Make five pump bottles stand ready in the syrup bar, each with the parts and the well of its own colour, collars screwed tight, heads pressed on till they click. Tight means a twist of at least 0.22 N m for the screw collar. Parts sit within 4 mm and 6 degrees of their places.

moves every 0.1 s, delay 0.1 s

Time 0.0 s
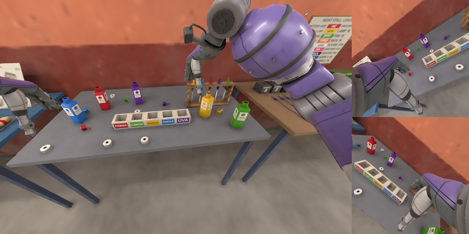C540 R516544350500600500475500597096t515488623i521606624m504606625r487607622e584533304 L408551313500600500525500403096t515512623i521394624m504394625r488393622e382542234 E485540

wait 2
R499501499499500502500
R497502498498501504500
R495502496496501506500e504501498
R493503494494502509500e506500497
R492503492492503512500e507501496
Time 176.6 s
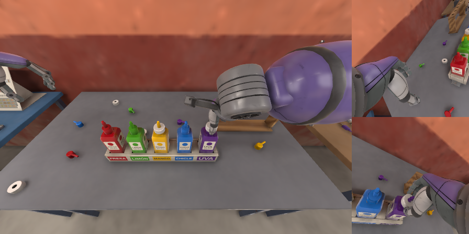C545 R532574315500600499527501596035t514521624i524573626m507570625r490543556e600517281 L392549329500600500449500414065t515493625i521414626m504413626r488414621e376526240 E500545

R501499500501448501500t500497500
R501500500500449501500t500498500
R501500501500452501500t500499500m500502500r500498504e519505475
R500499501500454501500r500499505
R500499501500454501500r500499505
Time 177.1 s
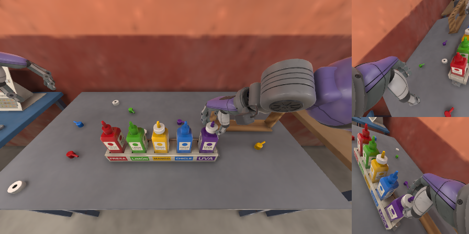C545 R532574314501600499436501577043t515518624i524576626m507575625r490542558e615521263 L392549329500600500449500414065t515493625i521414626m504413626r488414621e376526241 E500545

R500499501500455501500r500499506
R500500501500452501500
R499500500500449501500r500499504
R499500500500449500500
R499500500500447500500
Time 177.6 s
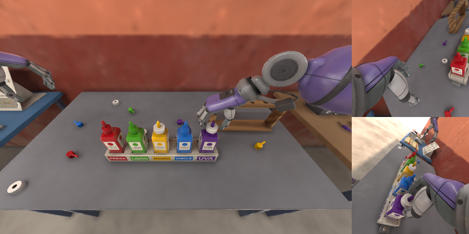C545 R532574315500600500400500502043t515518624i524576626m507576625r490540565e610525271 L392548329500600500449500414065t515493625i521414626m504413626r488414621e376526241 E500545

R500500500499447500500
R500501500499448500500
R500501500500448499500e463500532
R500501500501448499500t500502500i500497500m500498500e461493530
R500500500500457499500t500505500i500495500m500495500
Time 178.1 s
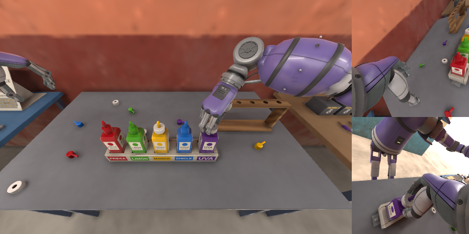C545 R532574315499600500439499421043t515518624i524576626m507576625r490540566e594527287 L392549329500600500449500414065t515493625i521414626m504413626r488414621e376526240 E500545

R500500500500469499500i500495500
R501500500500491498500t500504500i500498500m500495500
R501500500501513498500t500504500i500500499
R501500500501533499500t501505499i499496499m500498499e523498485
R501500500500546500500t502515496i499491498m499493497r500500497
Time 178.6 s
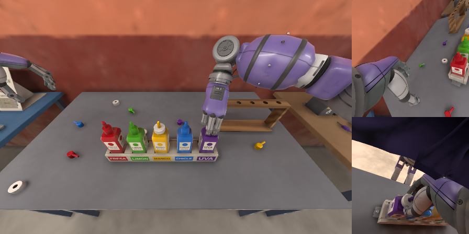C545 R532574315500600500457500410033t514523624i524572625m507571625r490540566e593527288 L392549329500600500449500414065t515493625i521414626m504413626r488414621e376526240 E500545

R501500501500552500500t503524493i498486497m499488495e537497471
R501500500500553500500t503525492i499485497m499487495r500500497
R500500500500553501500i498484497m500486496r500500497
R500500500500553501500i498485497m500487497e530495466
R500500501500553501500t503522494i498487497m500489497r500500497
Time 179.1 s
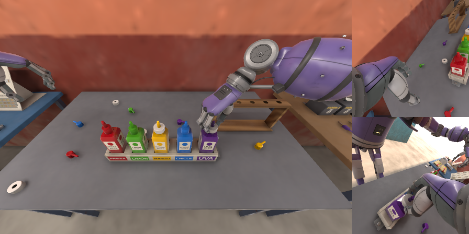C545 R532574315501600500402501479029t514525624i524570625m506569625r490540561e610525272 L392548329500600500449500414065t515493625i521414626m504413626r488414621e376526241 E500545

R500500500501551500500t503518495i499489497m499491497r500501497
R500500500501548500500t502514497i499492498m499494498e513490479
R500500500500546501500t502510498i499494499m500496499r500501497
R500501500500545501500t502508498i499495499m500497499r500501498
R500501500500546500500e497503505 Le500500500
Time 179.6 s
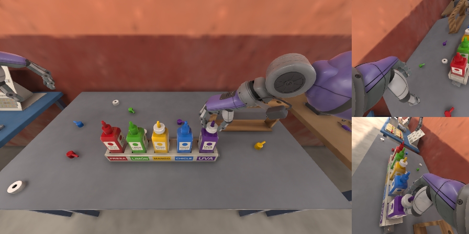C545 R532574315500600499421501562031t514524624i524570625m506569625r490541557e615521263 L392549329500600500449500414065t515493625i521414626m504413626r488414621e376526241 E500545

R500500501500546500500r500501499
R500500501500550500500t502512498i499494499m500495499
R500500501501551500500t502515497i499493498m500494498
R499501501501552500500t502516496i499492498r500501500e464491540
R499500501500549499500t502511498i499495499m500496499e460486539 Le499500500
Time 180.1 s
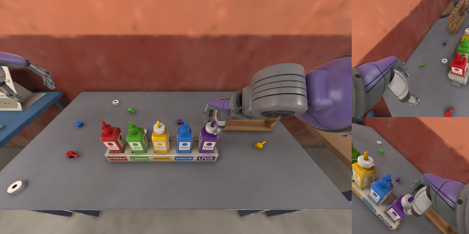C545 R532574314500600499487501599031t514523624i524570625m506569625r490543556e609521272 L392548329500600500449500414065t515493625i521414626m504413626r488414621e376526241 E500545

R500500501500539499500t501502500i500499500m500499500r500499500
R500500501500529499500t501499500i500501500m500501500r500499500
R500500500500515499500t501498500i500502500m500502500
Rt501498500i500503500m500502500
Rt501498500i500503500m500503500
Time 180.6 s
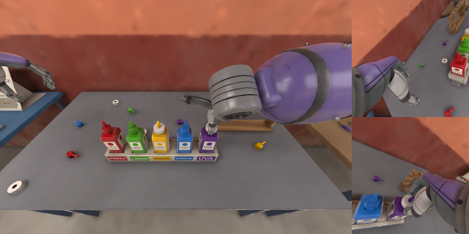C545 R532574315499600501547500588034t513521624i524571625m506570625r490542556e595518285 L392549329500600500449500414065t515493625i521414626m504413626r488414621e376526240 E500545

Rt501497500i500504500m500504500
Rt501497500
R500501501499492500500t501498500e506498495
R500501500499481500500t501500500i500501500m500502500r500499504
R501500500500467500500r500499505
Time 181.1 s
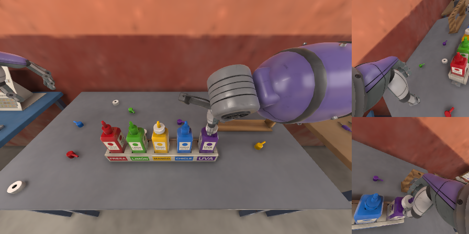C545 R532574315500600500544500590043t514517624i524575625m506574625r490542556e595518285 L392548329500600500449500414065t515493625i521414626m504413626r488414621e376526240 E500545

R501500499500455500500r500499505e536503466
R501500499500449500500r500499506
R500500500500447501500r500499505
R500500500500450501500
R500499501500454501500
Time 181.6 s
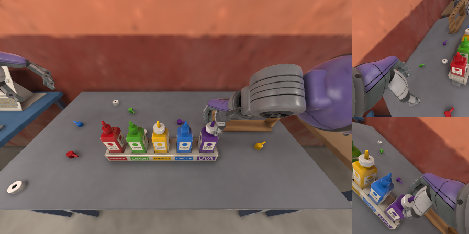C545 R532574314501600499468501595043t515518624i524576625m506576625r490540564e612520269 L392548329500600500449500414065t515493625i521414626m504413626r488414621e376526241 E500545

R500499501500454501500r500500501e508502488
R501500501500455501500
R501500501500454501500
R500500500499454501500
R499500500499452500500
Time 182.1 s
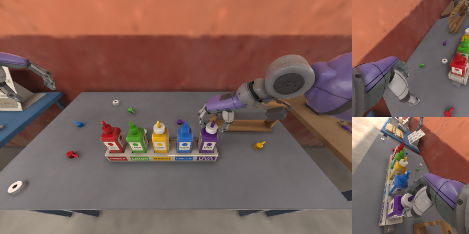C545 R532574315501600500409501540043t515518624i524576625m506576625r490540566e615523264 L392549329500600500449500414065t515493625i521414626m504413626r488414621e376526241 E500545

R499500500500449500500e480506528
R499500500500448500500
R500500500500447500500e469504534
R500500500500447500500
R500501500500448499500e463499531
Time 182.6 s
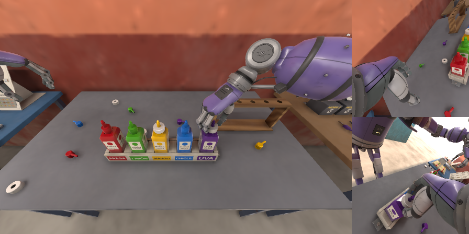C545 R532573314500600501412500453043t515518624i524576625m506576625r490540566e604525278 L392548328500600500449500414065t515493625i521414626m504413626r488414621e376526241 E500545

R500501500500450499500t500503500i500497500m500496500
R500500501500460499500t500505500i500495500m500495500
R500501500500474498500i500495500m500495500
R501500500500496498500t500504500i500495500m500495500e495497503
R501500500500517499500t500501500i500499500m500499500
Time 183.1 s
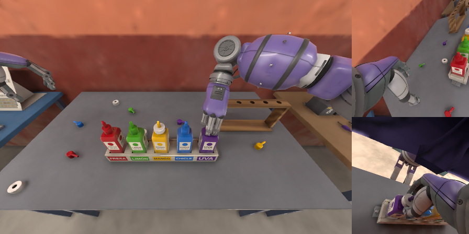C545 R531574314499600500470500405034t515522624i524572626m506571625r490540566e589526290 L392549329500600500449500414065t515493625i521414626m504413626r488414621e376526240 E500545

R501500500500536500500t501508499i499496499m500496499r500500499
R501501500500547500500t502519495i499491497m500491496r500500497e533498476
R501500501500552500500t503525492i498487497m499487495
R501500500500552500500t503522493i499488497r500500497
R501500500500554500500i498487497r500500497
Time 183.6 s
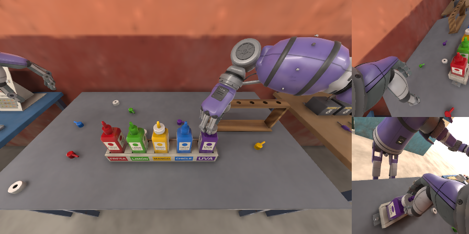C545 R532575315500600500415500448030t515525624i524571625m506570625r490540563e604526278 L392549329500600500449500414065t515493625i521414626m504413626r488414621e376526240 E500545

R500500500500553500500t503520494m500488496e530494466
R500500500501553500500t502519495i498488498m500489497r500500497
R500500500501551501500t502518495i499490498m500490497
R500500500501548501500t501517496m500491498r500501497e512490480
R500500500500547501500t501514497i499492498m500493498
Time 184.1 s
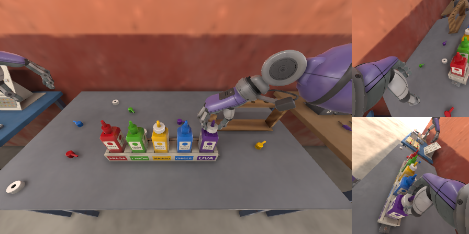C545 R532574314501600500404501528030t515524624i524570625m506569625r490540559e614522266 L392548328500600500449500414065t515493625i521414626m504413626r488414621e376526241 E500545

R500500500500546500500t501513497i499493498m500494498r500501498
R500500500500545500500t501512498i499494499r500501498e496504507 Le500499500
R500500501500546500500t501511498i499495499m500495498
R500500501500549501500r500501499
R500500501501552500500
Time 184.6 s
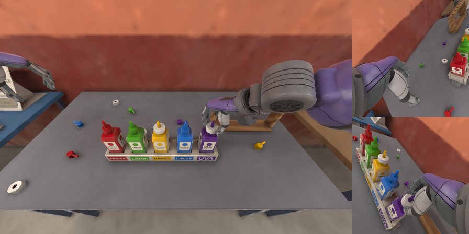C545 R532575314501600499455501589031t514523624i524570625m506569625r490542556e614522266 L392549329500600500449500414065t515493625i521414626m504413626r488414621e376526240 E500545

R499500501501553500500t502512497r500501500e462489541
R499500501500549499500t501507499i500497500m500497500e459484539
R500500501500539499500t500501500i500499500m500499500r500499500
R500500501500520499500t500499500i500501500m500501500r500499500
R500501500500497499500t501499500i500502500m500501500
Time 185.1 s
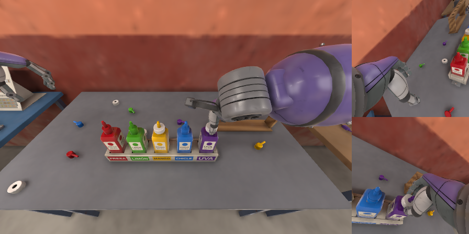C545 R532575315499600500538500593032t513522624i524570626m507569626r490543556e598518283 L392549329500600500449500414065t515493625i521414626m504413626r488414621e376526240 E500545

R500501500499477499500t502499500i500503500m500502500
R500501500499461500500t501498500i500503500m500503500e534503471
R500500500500452500500t501496500i500504500m500505500r500499503
R501500500500447500500r500499505
R501500500500448501500r500499505e529506464
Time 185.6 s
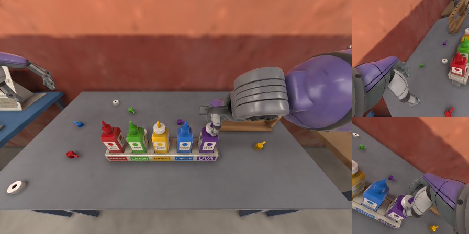C545 R532575315501600499495501600040t515518624i524574625m507573626r490542557e607519275 L392548329500600500449500414065t515493625i521414626m504413626r488414621e376526240 E500545

R501499500500452501500t500501500r500499506
R500499500500454501500t500501500r500499505
R500499501500454501500
R500499501500455502500r500500502
R500500501499453501500
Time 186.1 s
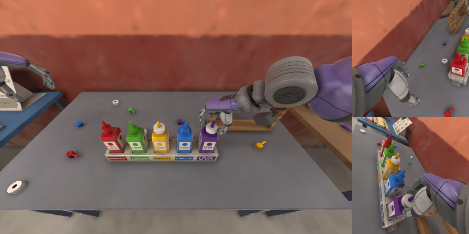C545 R532575314502600500421501561043t515518624i524575626m507575626r490540565e615521263 L392548329500600500449500414065t515493625i521414626m504413626r488414621e376526240 E500545

R499500501499452501500
R499500501500450501500e482506526
R500500500500448501500
R500500500500448500500
R499499500500448500500e466501534
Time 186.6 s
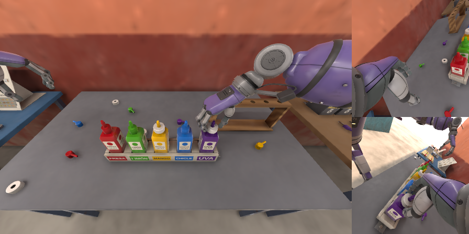C545 R532574314500600500402500478043t515518624i524575626m507575626r490540566e608524273 L392548328500600500449500414065t515493625i521414626m504413626r488414621e376526240 E500545

R499500500500449499500
R500500500500448499500t500501500i500498500m500498500
R500502500500455499500t500505500i500495500m500494500e466499524
R500500501500466499500i500495500
R501500501501479499500t500505500i500495500m500495500
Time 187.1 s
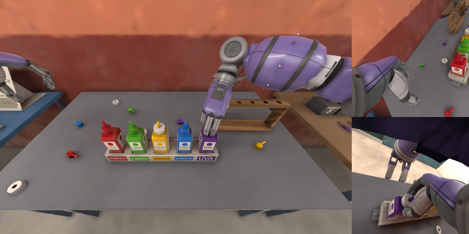C545 R532575314499600500457499410039t515519624i524573626m507573626r490540566e591526289 L392549329500600500449500414065t515493625i521414626m504413626r488414621e376526240 E500545

R501501500t500501500i500499500m500498500
Rt501508498i499495499m500495498r500500499
Rt501518495i499491497m499491496r500500497
Rt502520494i499489497m499490496
R500500500500507499500t502518496r500500497
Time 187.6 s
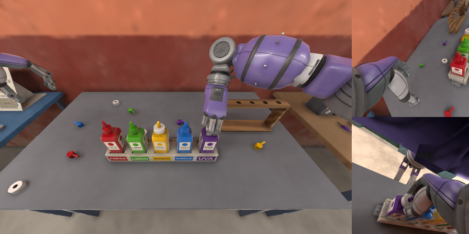C545 R532575315499600500474500403031t515524624i524570625m506569625r490540565e587526291 L392549329500600500449500414065t515493625i521414626m504413626r488414621e376526240 E500545

R500500500500518499500t502520495i499488498m500489497r500500497
R501500500500532500500t503526491i498485496m500486495
R501500500500543500500t503527491r500500497e531499479
R501500500500550500500t504528491i498485496r500501497
R501500500500553500500e537496468
